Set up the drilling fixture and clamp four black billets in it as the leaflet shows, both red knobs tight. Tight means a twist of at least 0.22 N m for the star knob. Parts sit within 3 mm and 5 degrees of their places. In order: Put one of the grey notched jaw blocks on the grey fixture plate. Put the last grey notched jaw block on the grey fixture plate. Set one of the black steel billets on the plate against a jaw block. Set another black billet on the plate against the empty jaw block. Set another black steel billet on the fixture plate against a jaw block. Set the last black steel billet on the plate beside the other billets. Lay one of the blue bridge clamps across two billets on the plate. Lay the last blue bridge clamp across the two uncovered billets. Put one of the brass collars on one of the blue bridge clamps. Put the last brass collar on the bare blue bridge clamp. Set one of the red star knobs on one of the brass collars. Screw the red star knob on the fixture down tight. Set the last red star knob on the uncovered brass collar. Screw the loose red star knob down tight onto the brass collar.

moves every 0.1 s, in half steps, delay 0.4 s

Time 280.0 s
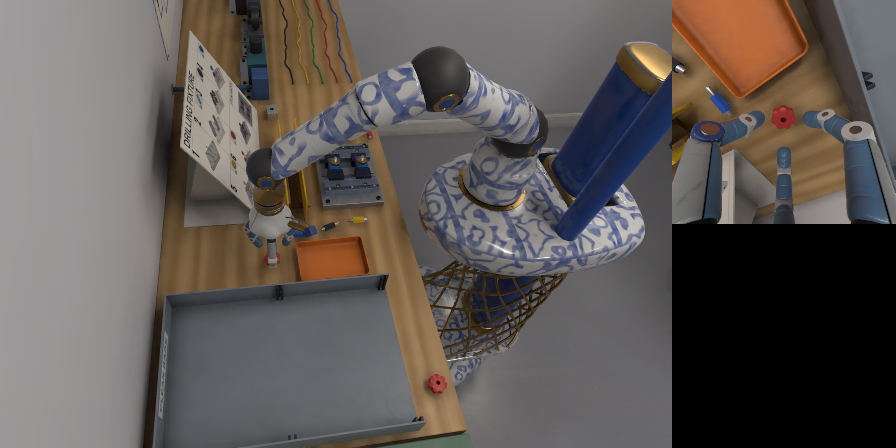C552 R479713397500600500420500439051t500467647i529517646m471517647e545604405

R500522500
R500514500
hold
hold
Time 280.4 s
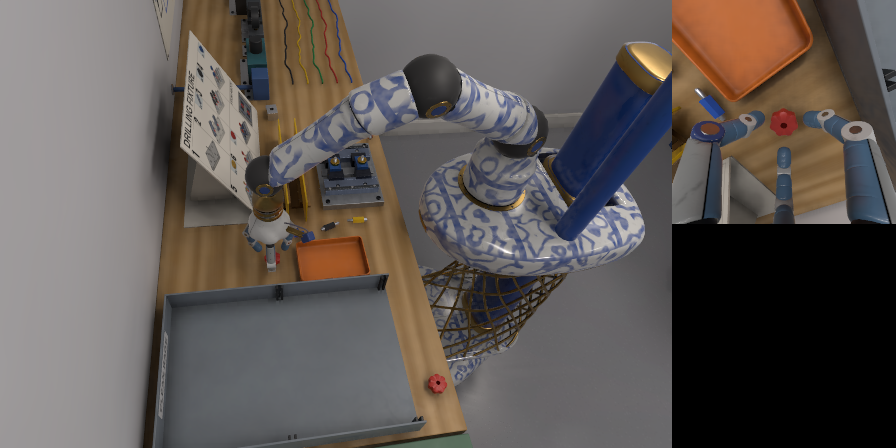C552 R479719397500600500420500441051t500467647i529517646m471517647e542607405

hold
Rt500507499i496497500m505497500
Rt500512499i491495500m510494500
Rt500513500i490494500m510494500
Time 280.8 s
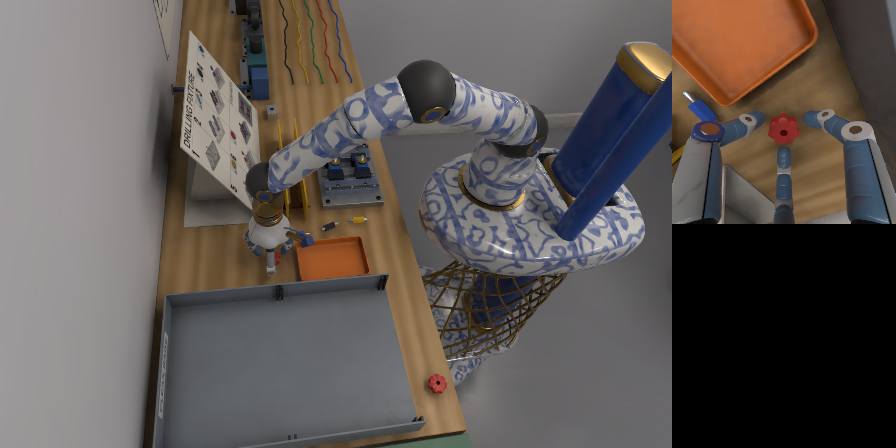C552 R478722398500600500420500441051t500467647i529517646m471517647e541608405

Rt500505500
Rt500505498i493496497m507496497
Rt500512494i483490491m516490491
Rt500520489i475486484m525486484
hold
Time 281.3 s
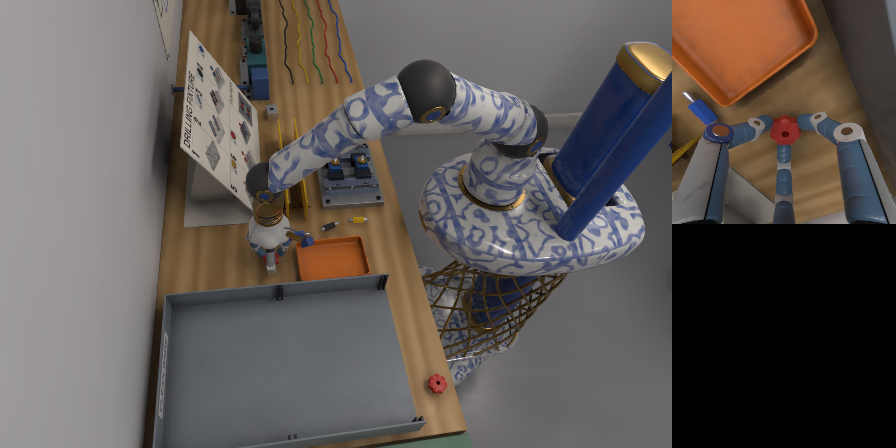C552 R479722397500600500420500441032t500477647i522513647m479512647e541608405

R500498500i476486485m525487485
R500494500t500519490i476485485
R502484502500498500500
R505474509500496500500m525486484
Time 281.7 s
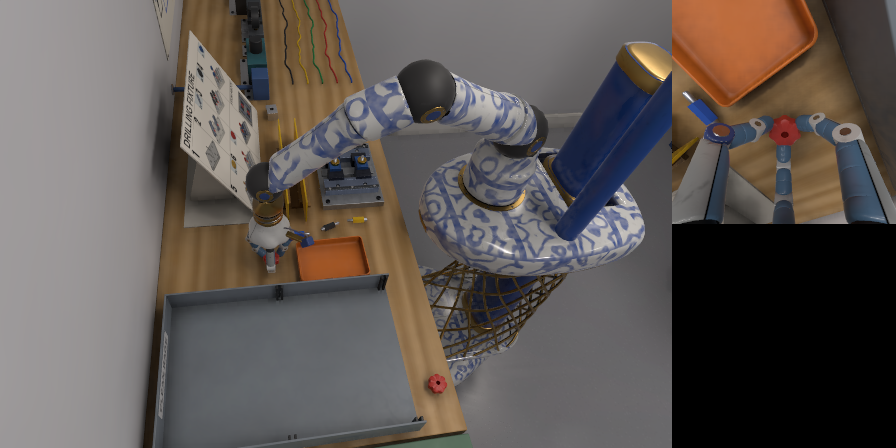C552 R478722397500600500420500441029t500479646i520512646m480511646e541608405

R510460519500490500500t500520490i475485484m526485484
R515448530500482500500i474484484m526485483
R522438541500474500500e530450525
R528432555500468500500e537444534
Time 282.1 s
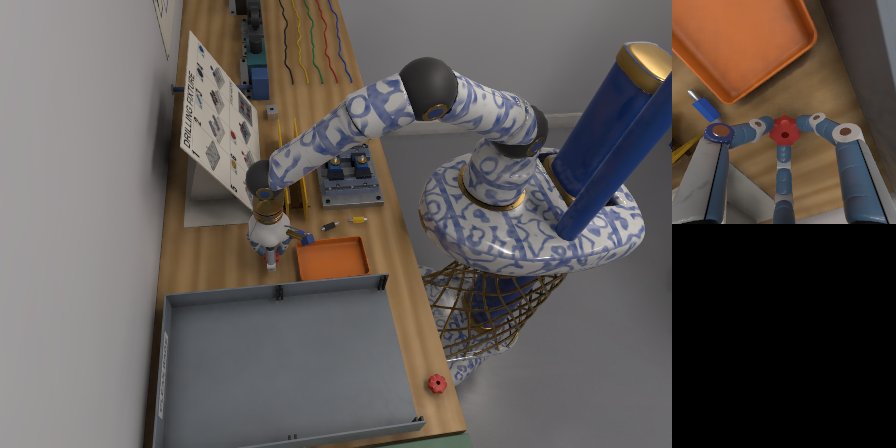C552 R479719398500600500420500439028t500479645i520512646m481511646e543606405

R535434570500460498500
R541440583500450498500
R547454591500444498500
R550468598500440498500
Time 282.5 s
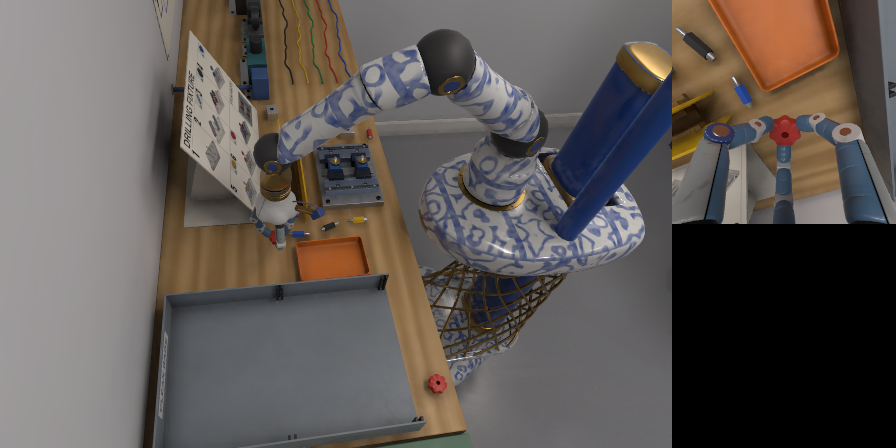C552 R483708405500600499431499428028t500479645i520512646m481511646e547598410

R551480604502438498500
R555490608502436500500
R555498608500434498500
R555506606500436498500
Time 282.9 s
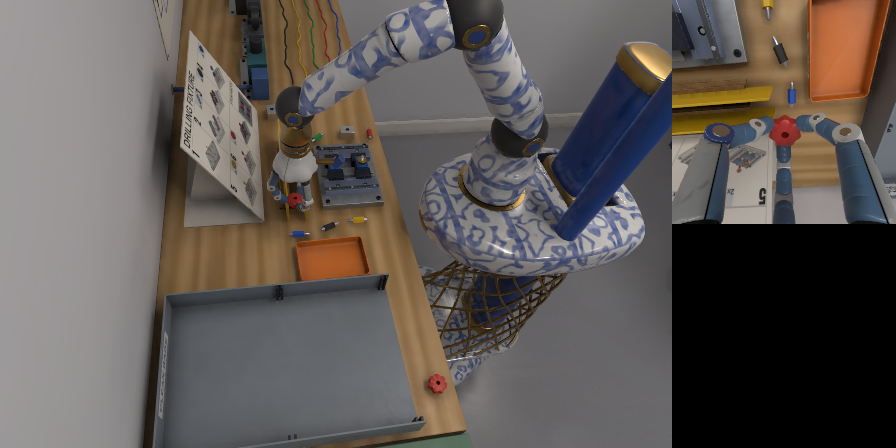C552 R493696427500600499469499405028t500479645i520512646m481511646e558584426

R548512596500442498500
R542514581500450500500
R531516564502462500500
R525518547502472498500
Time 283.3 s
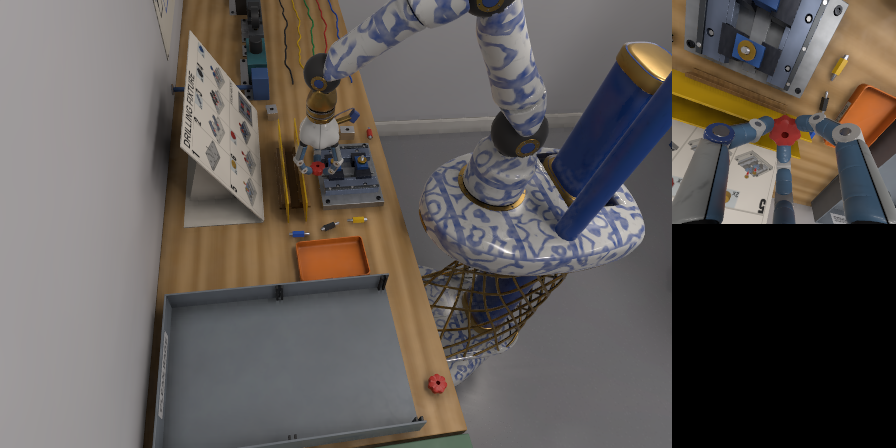C552 R503695447500600499511499401028t500479645i520512646m481511646e563579436

R515516530500482498500
R508512515500490500500
R503508506
hold
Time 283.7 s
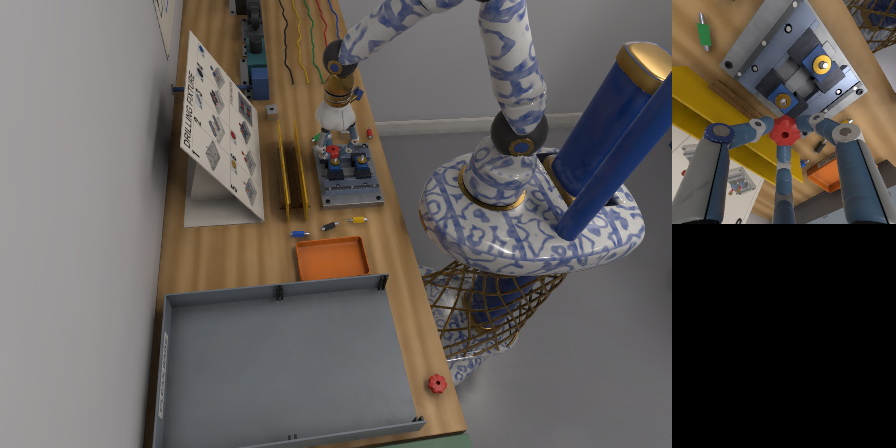C552 R512699465500600500546500411028t500479645i520512646m481511646e566578446

hold
hold
R500506498502500500500
R500512498504500500500
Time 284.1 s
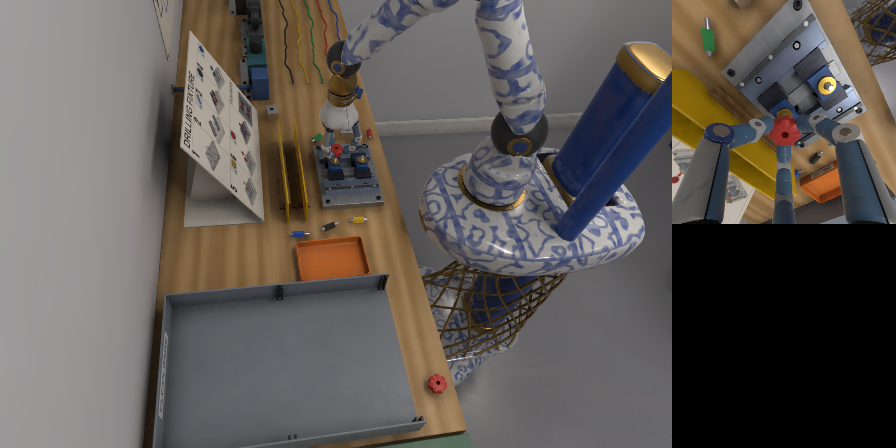C552 R513701467500600499550499414028t500479645i520512646m481511646e565579448

R500514498
R500512500
R500514500i475483483m526486483
R500514500
hold
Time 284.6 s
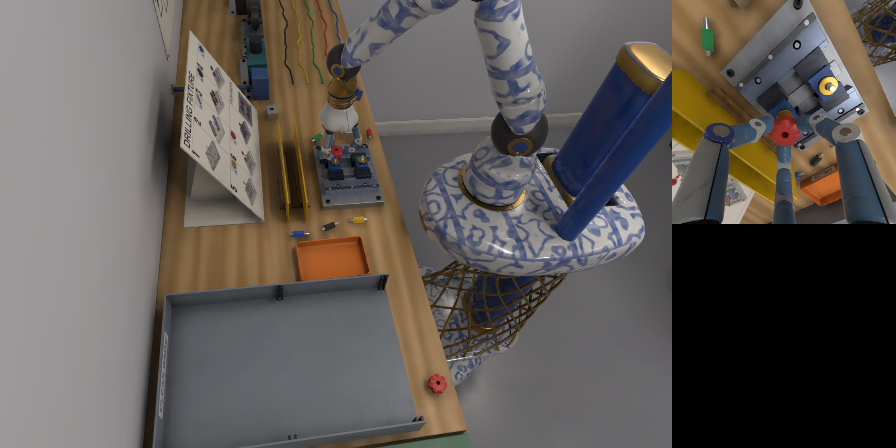C552 R513702467500600501550501414028t500479645i520512646m481511646e564579447

hold
R500504500500548500500e492504483
R500504500500598500500
R500504498500614502500
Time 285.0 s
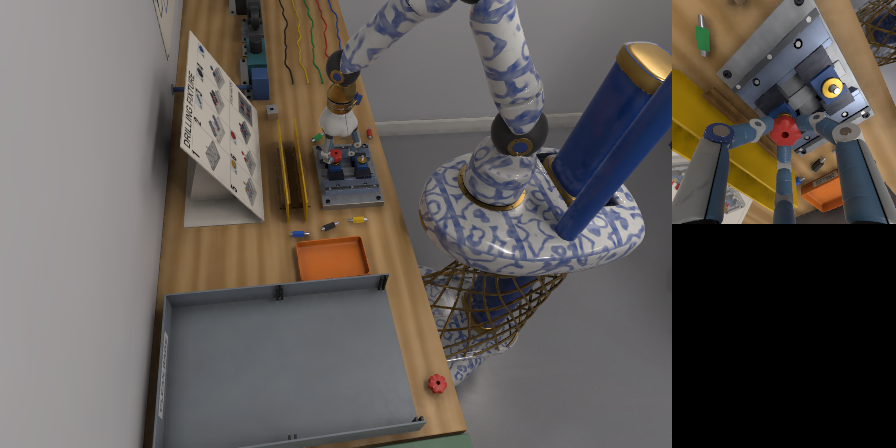C552 R513705467500600501550501413028t500479645i521511646m481511645e562580447

R500504498500618502500t500521489i473486483m524485485
R500504498500618500500
R498502498500616500500e485508466
R498502498500618502500
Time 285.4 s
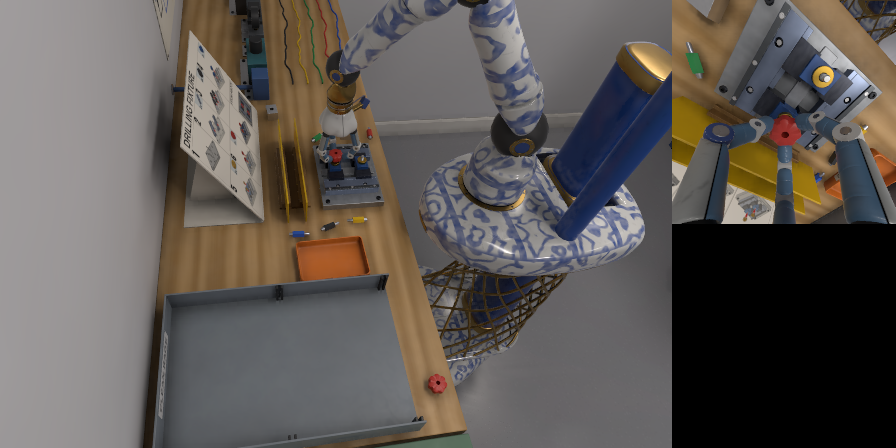C552 R513705467500600501506501400028t500478646i522510646m482512645e561581443

R498504498500618502500
R498502498500616502500
R496502498500618502500e484514462
R496502498498618500500
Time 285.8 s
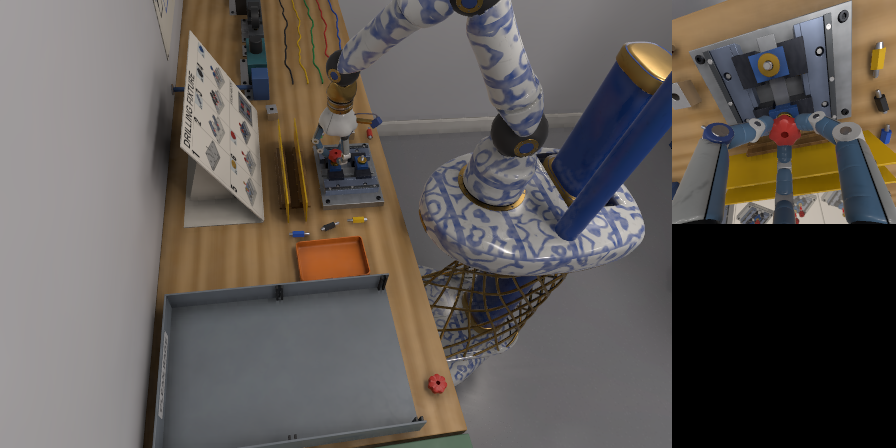C552 R513705467500600501426501432028t500478646i521510645m482511645e559582437

R496502498500618500500i474487484m524485485
R496502498500618502500
R494502497500616502500
R494502497500616500500e483526456
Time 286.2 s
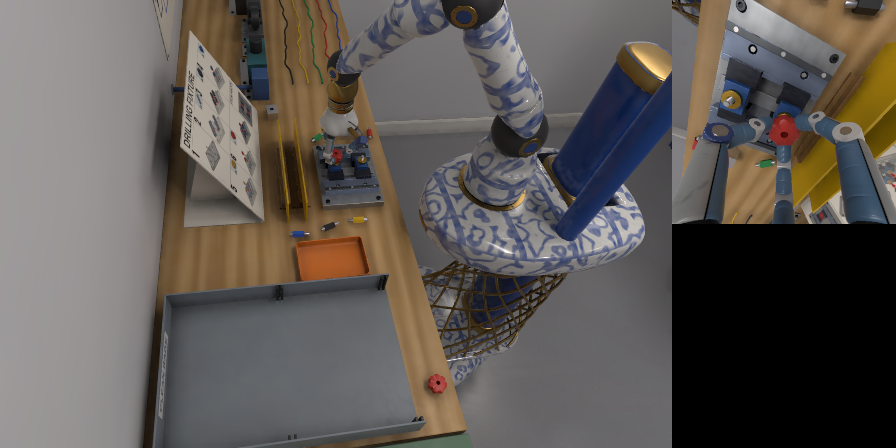C552 R513705467500600501400500503028t500478646i521510645m481511645e557584431

R494502497502618500500
R494502497502618500500i476485485m526487484
R496502500500618502500
R496502500500616502500e482532458
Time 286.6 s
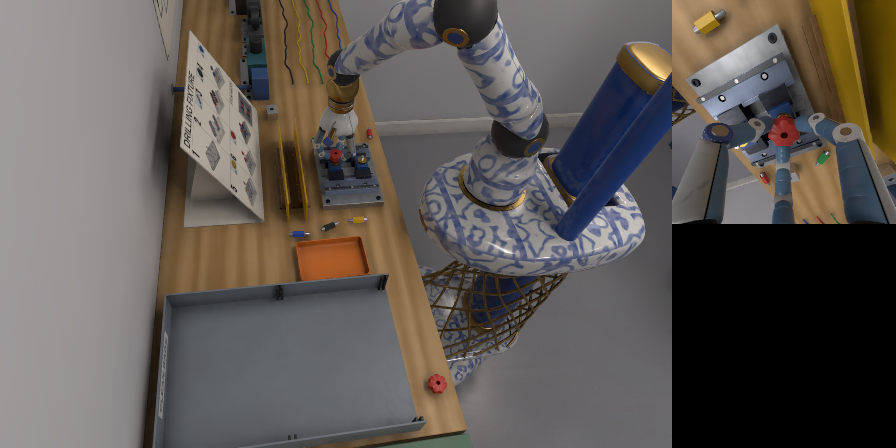C552 R513705467500600500448500585028t500478645i519511645m480510645e553589421

R496502500500618500500
R494502497500618500500
R496502498502618500500
R496502500500616500500i476483485m527485484e484540464
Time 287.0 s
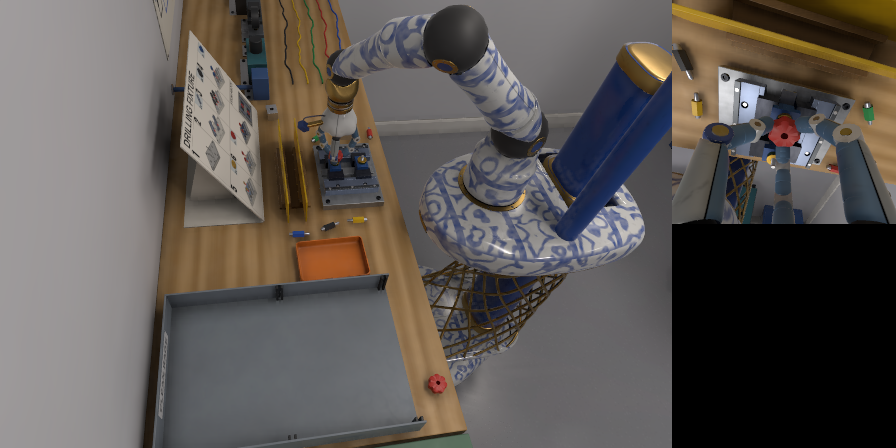C552 R513705467500600500534500594028t500479645i519512645m480511646e549595412

R496502498500616500500
R496502498500616500500
R496502498500618500500
R498502498500618500500i473484484m524483484e487542474
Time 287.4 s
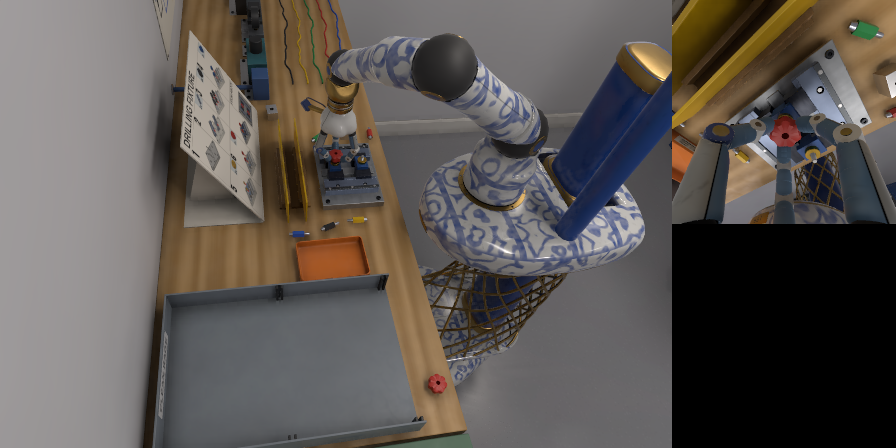C552 R513705467500600500594500533028t500480645i520512645m481512645e546603405

R498502498500610500500
R498502498500568500500
R498502498498524500500i471486483m522483485
hold
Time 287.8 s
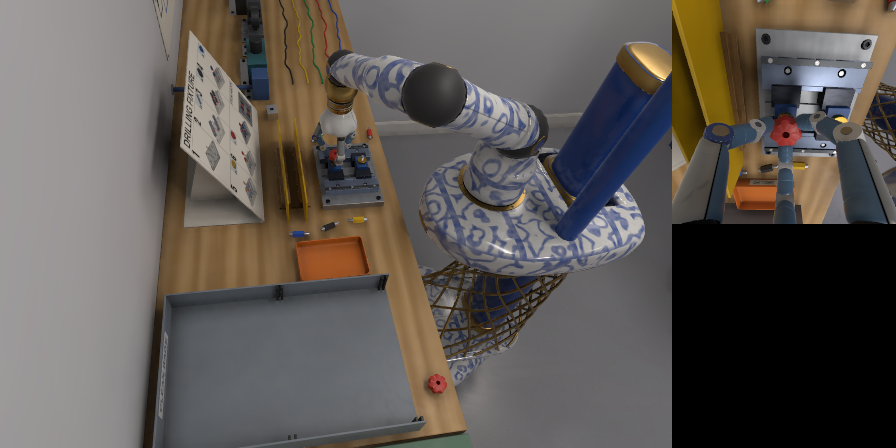C552 R513705467500600500591500459028t500480645i522511646m482513645e544608400

hold
Rt500511495i485492493m512491493
Rt500500501i500499500m501500500
Rt500499500i501500500m500501500
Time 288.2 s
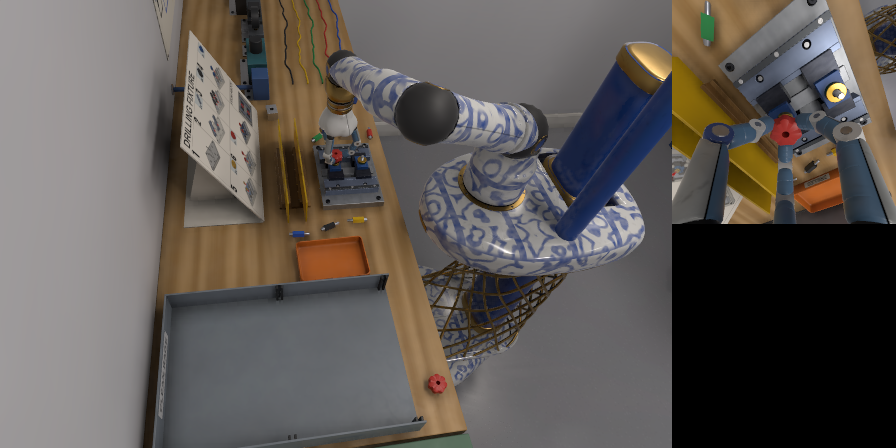C552 R513705467500600500558500418028t500479645i522511646m482512645e543613398

Rt500499500i501500500m499501500
Rt500499499i501501500m498501500
Rt500498500i501501500m497501500
Rt500494500i503504500m494503500
Rt500493501i504505500m494502501
Ri502503500m495502501
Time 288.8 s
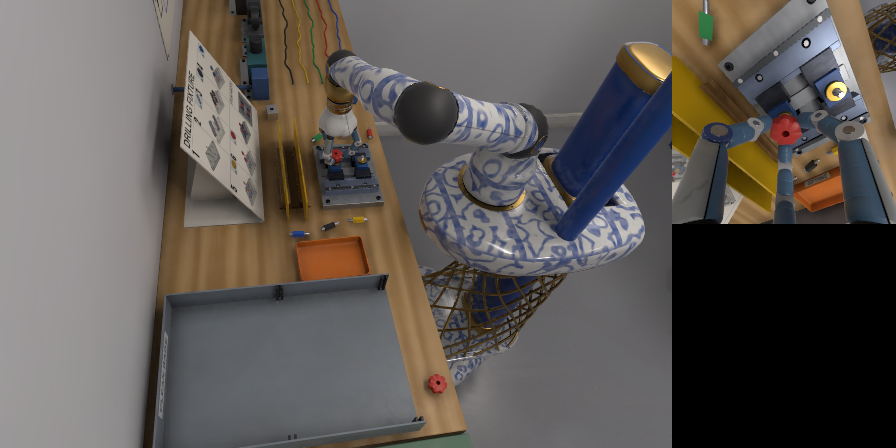C552 R513705467500600500558500418033t500476646i525512646m481513646e543613397

hold
R500500500500474500500i499500500
R500500500500428500500m499500500e505482509
R500498502500398502500
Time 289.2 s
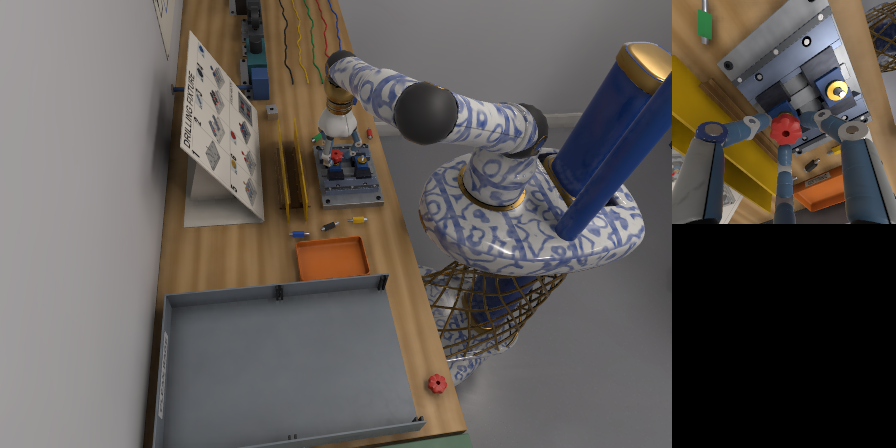C552 R513706467500600500558500418045t500470646i528516646m475515646e543613397

R500498502500388502500
R500498500500386500500e514466522
R500500500502386500500
R502500500500386500500
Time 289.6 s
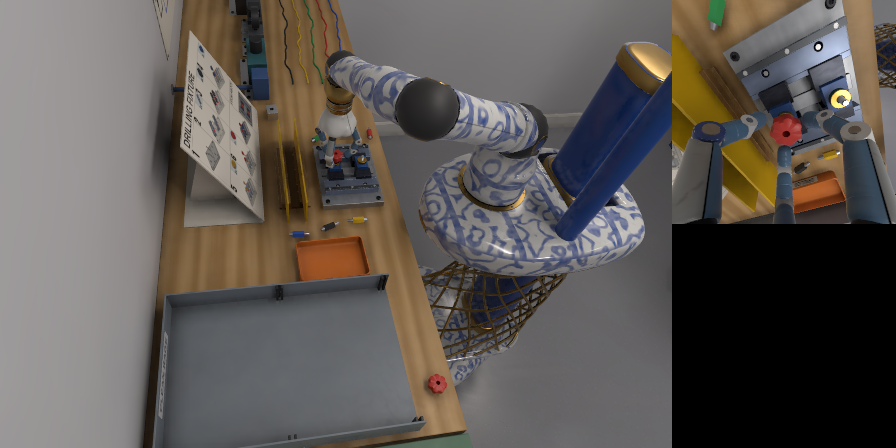C552 R513706467500600500583500444047t500469646i527516646m473516646e544609400

R502498500500386500500e513464530
R500498502500386502500
R500500500500386500500
R502500500500386500500e515470534
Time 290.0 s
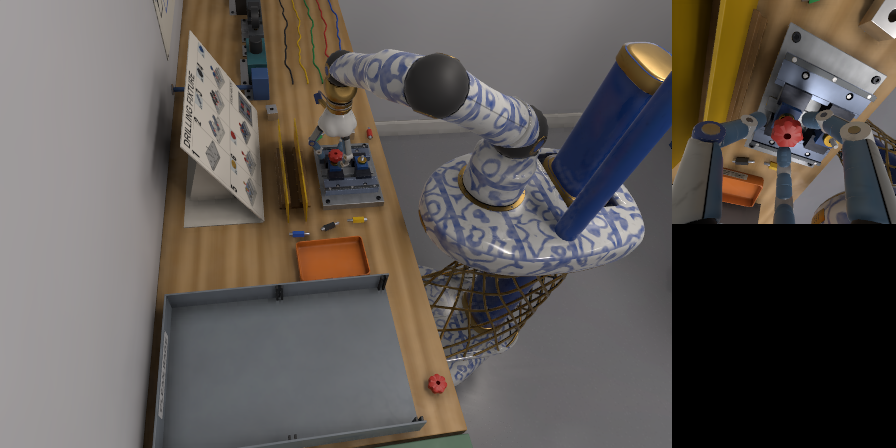C552 R513706467500600500599500516047t500469646i527516646m473516646e546603404

R500498500500386500500
R500498500500386500500
R502500502500386500500
R502500502498386500500e514478538
